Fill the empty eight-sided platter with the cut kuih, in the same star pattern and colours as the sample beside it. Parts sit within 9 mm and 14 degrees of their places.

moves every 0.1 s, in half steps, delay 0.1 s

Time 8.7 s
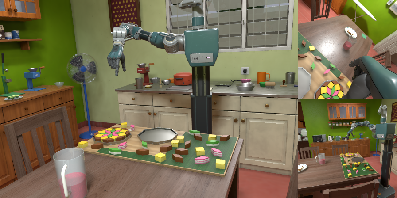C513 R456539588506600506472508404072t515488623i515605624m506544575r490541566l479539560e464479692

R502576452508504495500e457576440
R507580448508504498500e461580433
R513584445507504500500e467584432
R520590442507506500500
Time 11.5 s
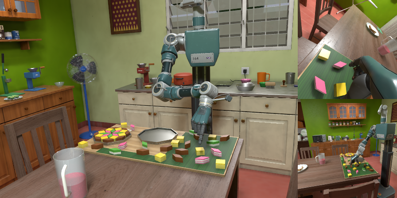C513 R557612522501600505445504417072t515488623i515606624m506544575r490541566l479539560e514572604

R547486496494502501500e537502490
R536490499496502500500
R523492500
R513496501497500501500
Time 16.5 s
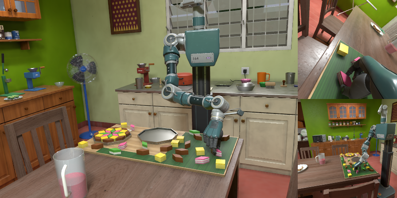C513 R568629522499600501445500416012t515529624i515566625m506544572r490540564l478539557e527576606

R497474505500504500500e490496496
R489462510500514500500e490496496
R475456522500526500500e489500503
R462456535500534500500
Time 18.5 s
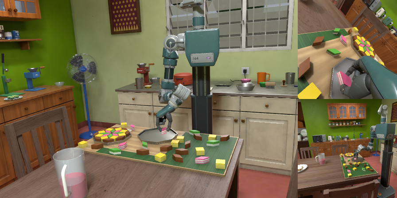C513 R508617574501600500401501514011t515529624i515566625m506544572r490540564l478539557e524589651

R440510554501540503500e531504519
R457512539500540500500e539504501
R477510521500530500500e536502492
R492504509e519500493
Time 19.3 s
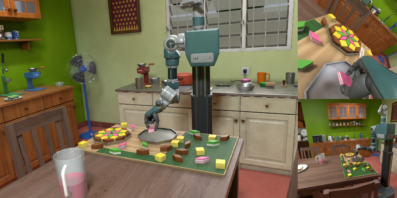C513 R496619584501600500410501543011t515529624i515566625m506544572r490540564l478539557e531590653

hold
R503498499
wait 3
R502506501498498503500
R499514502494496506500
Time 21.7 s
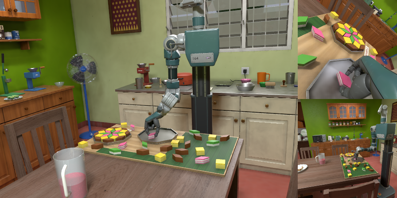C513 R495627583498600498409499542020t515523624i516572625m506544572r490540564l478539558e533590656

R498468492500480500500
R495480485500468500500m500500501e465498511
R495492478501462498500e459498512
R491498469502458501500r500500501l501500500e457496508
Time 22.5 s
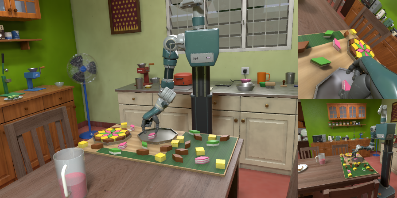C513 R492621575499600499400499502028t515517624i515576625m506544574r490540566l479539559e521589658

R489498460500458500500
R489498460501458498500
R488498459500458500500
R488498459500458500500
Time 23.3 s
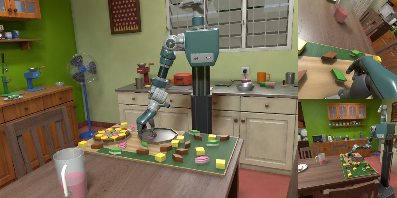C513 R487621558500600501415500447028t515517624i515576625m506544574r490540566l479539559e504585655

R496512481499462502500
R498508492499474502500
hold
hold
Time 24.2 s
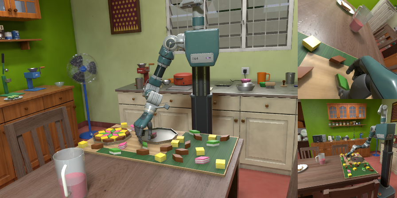C513 R485625554499600501432500427027t515518624i515575625m506544574r490540566l479539559e497581656

R500524500t500504500i500495500
R502512501t500504500
Rt500504500i500496500
Rt500504500i500495500
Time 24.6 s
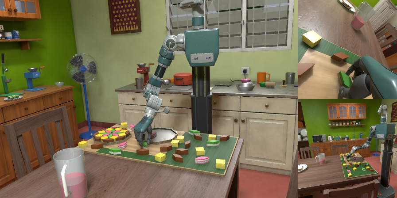C513 R485630554499600501432500427018t515524624i515570625m506544574r490540566l479539559e498582656

Rt500504500
Rt500505500i500495500
Rt500501500i500499500
Rt500502499i500498499m500500499r500500499l500500499
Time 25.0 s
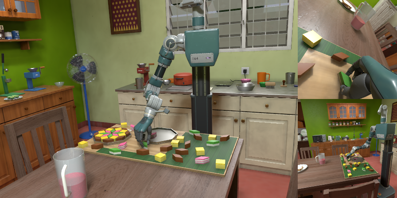C513 R485630554499600501432500427012t515528625i515566626m506544574r490540566l479539559e498582656

R502496501m500500498r500500498
R502488501t500503499i500496499l500500498
R503478502500502500500r500500498
R506466509500508500500m500500499
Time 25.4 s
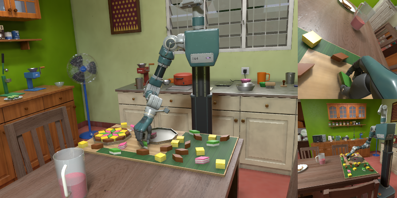C513 R485628554499600501431500427012t515528624i515565625m506544572r490540564l479539558e498582656

R513460517500514500500
R524456534500522500500
R534460547500528500500
R545470564500530500500
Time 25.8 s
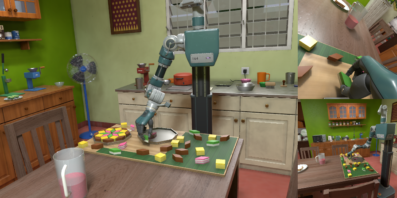C513 R488621559500600500424500435012t515528624i515565625m506544572r491540564l479539557e500583657

R552482575500530500500e542510545
R554496579502530501500e545508552
R550504574502530501500e549508547
R541512559502530501500e548510532
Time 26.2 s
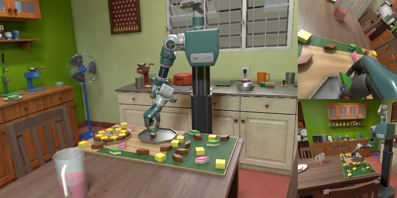C513 R497618573499600500412500452011t515528624i515565625m506544572r491540564l479539557e508585666

R529514540500528500500
R516510520500520500500
hold
R502500501
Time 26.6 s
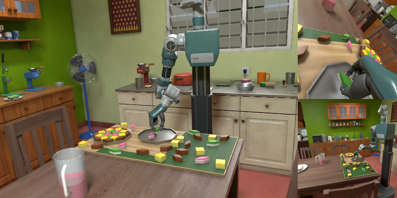C513 R502620580500600500405500467011t515528624i515565625m506544572r491540564l479539557e517587670

hold
hold
R500504500502498501500
R499514502503496499500
R499526502
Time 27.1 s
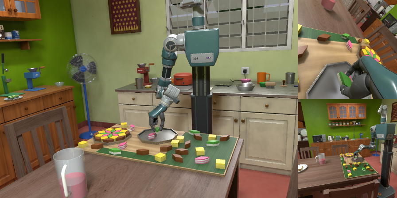C513 R502620580499600501406500467011t515528624i515565625m506544572r491540564l479539557e517587670

R499534502
R502532501
R502524501
R503512502
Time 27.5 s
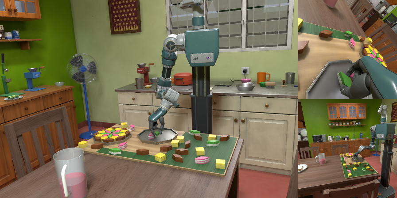C513 R502626580500600502406501466011t515528624i515565625m506544572r491540564l479539557e517587671

R502504501
hold
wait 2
R503502499i500499500
Rt500501500
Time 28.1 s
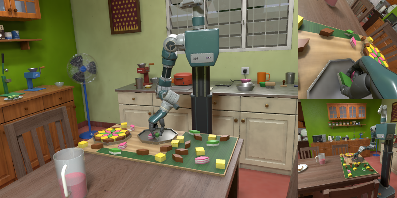C513 R502628580500600501406501466011t515528624i515565625m506544572r491540564l479539557e517587671

R503504499t500499500i500501500
Rt500498500i500501500
R502500501t500497500i500502500
R502494501t500497500i500503500
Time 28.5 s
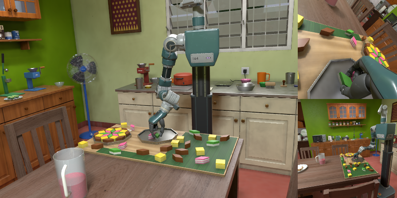C513 R502629580500600501406500466013t515527624i515566625m506544572r491540564l479539557e517587671

R503480502t500494500i500506500
R502464501t500492500i500509500m500500501r500500501l500500501
R495458497500506500500m500500502r500500502l500500502
R484462492500514500500e494502475
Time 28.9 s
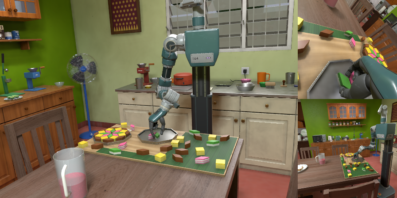C513 R502624580500600501406500466024t515520624i515573625m506544572r491540564l479539558e517587670

R467476482500520500500
R450488474499524502500i500501500
R432498465499528502500
R419500459499528502500m500500501
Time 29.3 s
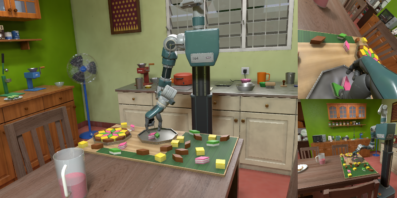C513 R496620577500600501403500477027t515518624i515576625m506544574r491540565l479539559e517587664

R413500455500528500500
R413498455500528500500
R413498455500528500500
R414500456499526502500e467486428
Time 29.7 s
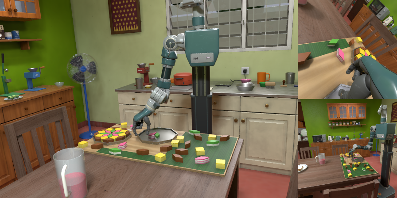C513 R479620568500600501400500497028t515517624i515576625m506544574r491540565l479539559e514587650

R416506457499526502500e466482429
R423510461499528502500
R441514470499528502500
R462512478499526502500
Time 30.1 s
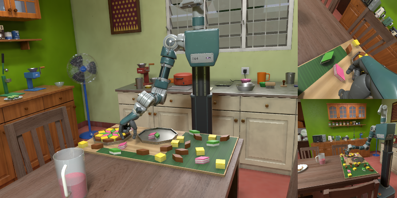C513 R460622558500600501402500518028t515517624i515576625m506544574r491540565l479539559e507583632

R482508491499516502500
hold
hold
hold
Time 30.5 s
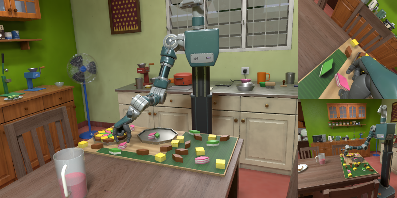C513 R456623556500600501404500527028t515517624i515576625m506544574r491540565l479539559e507582629

hold
R499512502t500505500i500495500
R497526501
R499532502t500505500i500495500
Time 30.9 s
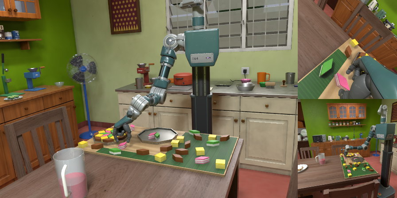C513 R456624556499600500404499527027t515518624i515575625m506544574r491540565l479539559e507582629

R502524501t500504500i500495500
R501514503t500504500i500495500
Rt500504500i500495500
Rt500504500i500495500
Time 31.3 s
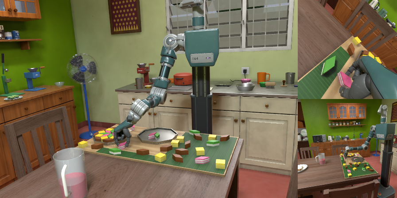C513 R455629556500600500404499527017t515524624i515569625m506544574r491540565l479539559e508582629

Rt500504500i500495500
Rt500504500i500495500
Rt500502499i500498499m500500499
R502496501m500500498r500500499l500500499
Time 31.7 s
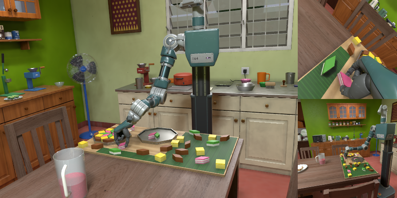C513 R455629556499600500404499527012t515527625i515565626m506544574r491540565l479539559e508582629

R502494501
R502486501m500499498r499500498
R503478502500498500500
R510468504500488500500
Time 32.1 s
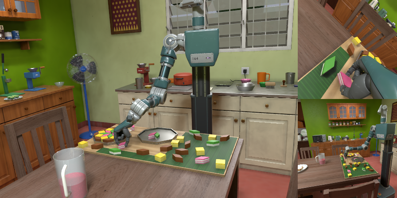C513 R455628556499600500404499527012t515527624i515565625m506544572r490540564l479539558e508582629

R516460508500478500500
R529456514500468500500
R539458520500462500500
R554470527500460500500e493510568
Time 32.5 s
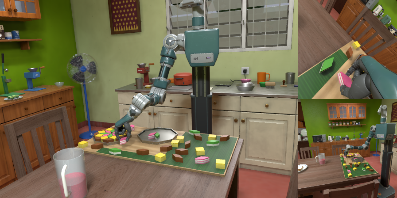C513 R458621557500600500401500515012t515527624i515565625m506543572r490540564l478539558e507583634

R563484532500458500500t500501500l501500499
R569496534500458500500
R569498534500458500500
R570500532500460500500
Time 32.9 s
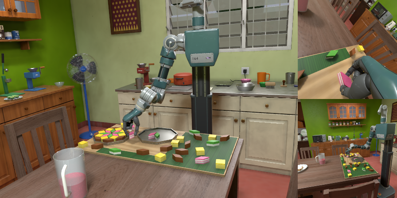C513 R471618564499600500402499483012t515527624i515565625m506543572r490540563l479540557e507586652

R570500532500460500500
R569498534500458500500
R569498534500458500500e487486570
R569498534500458500500e483482565
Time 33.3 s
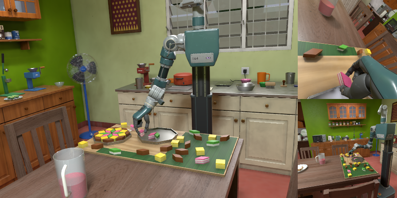C513 R483618570499600500409499459012t515527624i515565625m506543572r490540563l479539557e507585663

R570500532499458497500
R570500532501458498500
R569500534500460500500
R567502532500460500500
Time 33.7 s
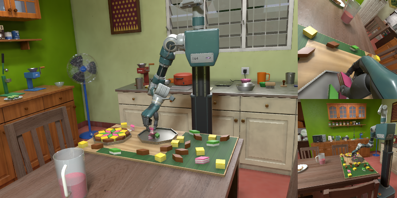C513 R496618576500600500425500434012t515527624i515565625m506543572r490540563l479539557e504582675

R562506529500458500500
R547510523501458498500
R533512516501460498500
R517508506498474499500
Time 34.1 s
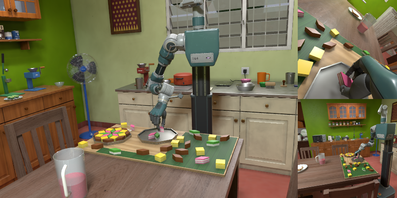C513 R508619582499600501449500414012t515527624i515565625m506543572r490540563l479539557e498575684

Re481488504
hold
Rt500502500
R502498501
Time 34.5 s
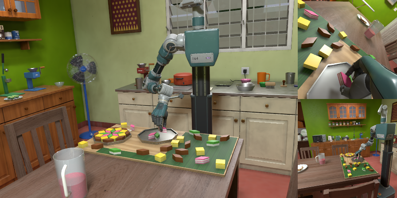C513 R510620583499600500457500410012t515527624i515565625m506543572r490540563l479539557e496574685

R500502500
R497510501502500501500
R496520500
R498530499
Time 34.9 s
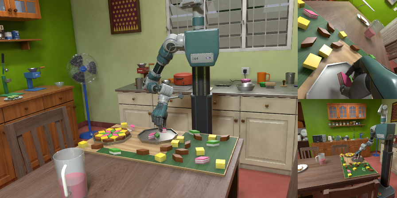C513 R509621583499600501456500410012t515527624i515565625m506543572r490540563l479539557e496574685

R500534500
R503530499
R502520501
hold
